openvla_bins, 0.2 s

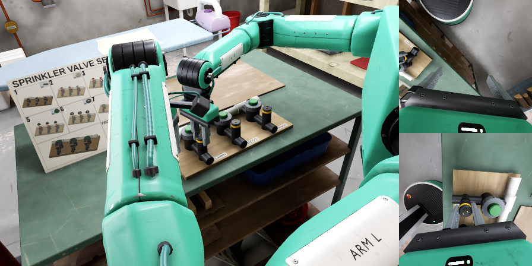R 6 16 863, 8 79 61, -71 -38 59, 29. L -73 65 568, 9 79 61, -38 59 -71, 110. Base. Camera 629, -8 -79 -61

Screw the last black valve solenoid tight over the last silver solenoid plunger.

128 128 128 136 193 178 44 128 128 128 128 128 128 255 128 128 128
